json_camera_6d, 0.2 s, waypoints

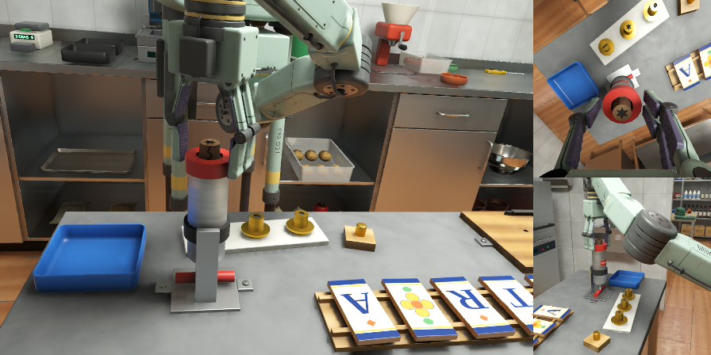R -68 -29 502, -9 91 41, 94 22 -27, 67. Camera 386, 9 -91 -41
{"arm": {"position": [-0.068, -0.029, 0.502], "rotation": [0.335, -0.359, 0.871, 0.938, 0.216, -0.272], "gripper": 0.067}}

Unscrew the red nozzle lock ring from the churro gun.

{"arm": {"position": [-0.069, -0.029, 0.502], "rotation": [0.337, -0.358, 0.870, 0.937, 0.217, -0.274], "gripper": 0.067}}
